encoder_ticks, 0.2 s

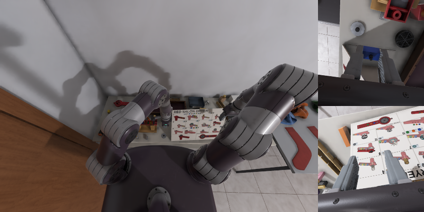R joints 41 24 18 106 0 33 -41, 340 -435 1069, 0 0 -100, 0 100 0, 50. L joints -38 45 29 89 -1 16 -51, 369 -47 911, 1 0 -100, 100 0 1, 30. Torso joints 838. Base. Head 0 56. Camera 13 -3 1701, 56 0 -83, 0 -100 0
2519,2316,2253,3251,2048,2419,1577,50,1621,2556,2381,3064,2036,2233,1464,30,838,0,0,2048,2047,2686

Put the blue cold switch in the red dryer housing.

2519,2318,2262,3246,2049,2411,1576,50,1621,2575,2365,3071,2036,2224,1464,26,848,0,0,2048,2047,2685
